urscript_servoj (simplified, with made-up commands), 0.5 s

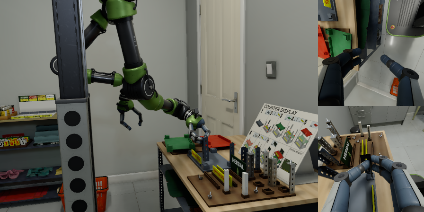R joints -49 10 64 -65 -87 -141, 425 -95 146, -1 -84 -54, -100 1 0, 0, tips 0 -8 144, 12 7 146, -12 7 146. L joints -2 -52 132 0 -99 -2, 156 216 170, 37 -4 -93, -93 6 -37, 42, tips 0 30 146, 12 -29 147, -12 -29 147. Torso joints 818. Base. Camera 15 -1232 474, 19 97 -14, 98 -19 -3
right: servoj([-0.8490, 0.1703, 1.1195, -1.1395, -1.5239, -2.4687])
right: rq_move(255)
right: set_thumb([0.000, -0.008, 0.144])
right: set_index([0.012, 0.007, 0.146])
right: set_middle([-0.012, 0.007, 0.146])
left: servoj([-0.0322, -0.9049, 2.3046, 0.0003, -1.7198, -0.0365])
left: rq_move(171)
left: set_thumb([0.000, 0.030, 0.146])
left: set_index([0.012, -0.029, 0.147])
left: set_middle([-0.012, -0.029, 0.147])
set_torso([0.818])
set_base([0.000, 0.000, 0.0000])

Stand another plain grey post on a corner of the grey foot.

right: servoj([-0.8486, 0.1743, 1.1076, -1.1365, -1.5195, -2.4561])
right: rq_move(254)
right: set_thumb([0.000, 0.002, 0.139])
right: set_index([0.012, -0.001, 0.142])
right: set_middle([-0.012, -0.002, 0.142])
left: rq_move(170)
set_base([0.000, 0.000, 0.0001])
